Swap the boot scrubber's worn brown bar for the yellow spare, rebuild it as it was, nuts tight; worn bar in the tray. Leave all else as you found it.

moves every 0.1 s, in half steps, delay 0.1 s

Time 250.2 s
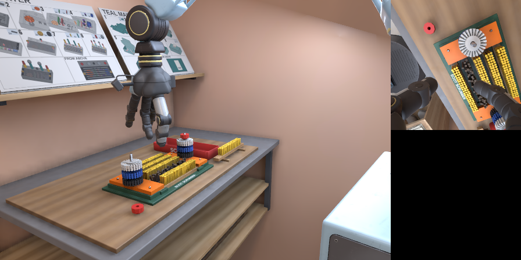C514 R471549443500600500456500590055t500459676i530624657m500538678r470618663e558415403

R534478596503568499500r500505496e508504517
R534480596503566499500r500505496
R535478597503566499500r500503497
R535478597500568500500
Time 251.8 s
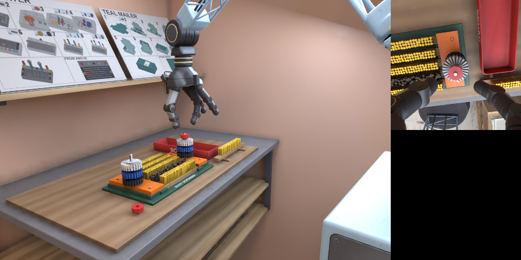C514 R489551493500600500569500572055t500459676i530624657m500538678r470625657e555424418

R497528501t500505500m500495500e495512515
R499536502t500505500m500495500e494514517
R499534502t500506500m500495500e493514516
R497532501t500506500m500495500
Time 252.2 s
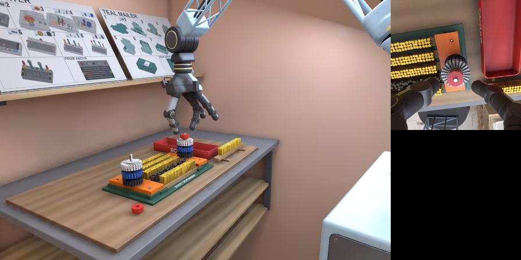C514 R489557494500600500569500572047t500463676i530624657m500534678r470625657e554426420

R499530502t500506500m500495500
R500520500t500506500m500495500
R500506500500496500500t500506500m500495500
R500498500500494500500t500506500m500495500
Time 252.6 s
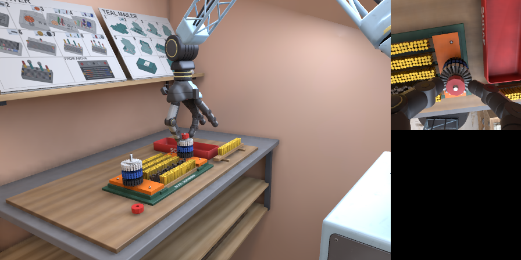C514 R488563494500600500569500572035t500470676i530624657m500528678r470625657e553429423

R500498500500490500500t500506500m500495500
R500500500500482500500t500506500m500495500
R500500500500474500500t500500499m500495500
R500500500500464500500t500504499i500500501m500496499r500499501
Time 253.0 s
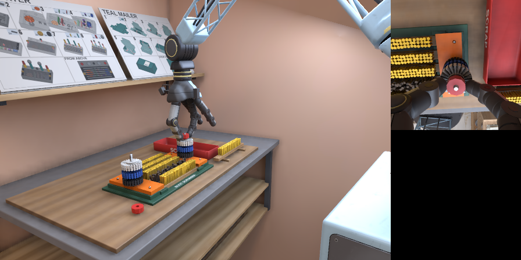C514 R488562494500600500561500579026t500475677i530624657m500524678r470625657e553429423

R501500503500452500500t500508497i500496504m500489496r500494505
R500500500500430500500t500513496i500493506m500483493r500493506
R500500500500412500500i500493506m500483493r500492506e530508527
R500500500497404501500t500512496i500492506m500483494r500492506
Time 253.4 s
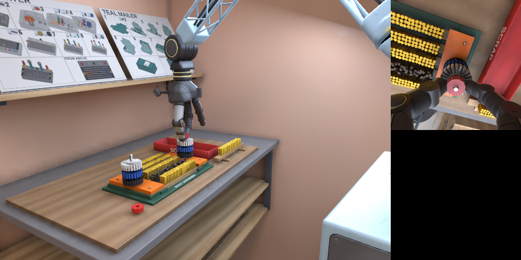C514 R488562494500600501513499599023t500476676i530619662m500522678r470618663e558430427

R500500500497404501500i500492506r500492506
R500500500500416500500i500492506r500492505
R500500500500450500500i500492505r500492505
Ri500492505r500492505
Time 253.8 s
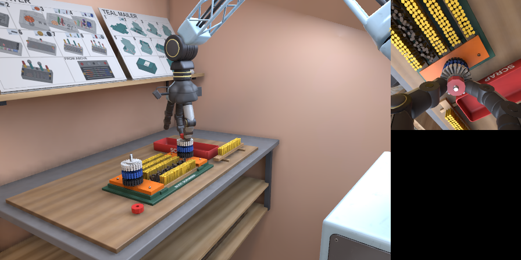C514 R488562494500600500457500590023t500476676i530609669m500522678r470608669e563431431

Ri500492505r500492505
Ri500492504r500492505
R498498504t500508498i500497502m500489497r500496502
R496498509t500502499i500503498m500497499r500503498
